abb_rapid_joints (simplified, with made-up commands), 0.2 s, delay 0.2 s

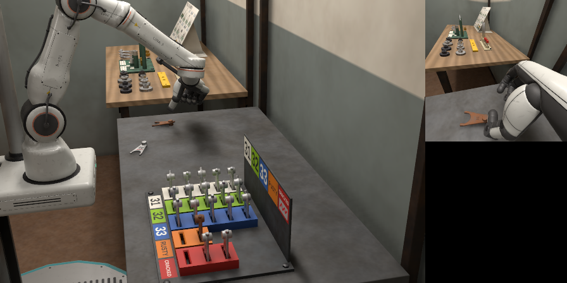R joints -13 16 114 -97 -64 121, 493 319 75, -36 36 -86, 57 81 10, 29, tips 23 31 156, 23 102 157, 9 62 105, -14 57 94, -30 56 85. Torso joints 391. Base. Camera 290 -1461 665, 17 91 -38, 98 -20 -2
MoveAbsJ [-13.0,16.2,113.8,-96.6,-63.9,120.9], v10, fine, tool0;
g_MoveTo 29.2;
Set_thumb [23.3,31.3,155.5];
Set_index [23.1,101.7,157.4];
Set_middle [9.0,61.9,105.0];
Set_ring [-14.0,56.9,93.5];
Set_little [-30.0,55.5,84.5];
Set_torso [391.3];
Set_base [0.0,0.0,0.0];

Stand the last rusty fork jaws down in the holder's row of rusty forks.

MoveAbsJ [-15.6,24.3,106.7,-104.4,-71.5,123.1], v200, fine, tool0;
g_MoveTo 29.0;
Set_thumb [23.2,31.4,155.5];
Set_index [22.8,101.7,157.6];
Set_middle [9.0,61.9,105.1];
Set_ring [-14.1,57.6,93.0];
Set_little [-30.5,55.3,84.9];
Set_base [0.0,-0.1,0.0];
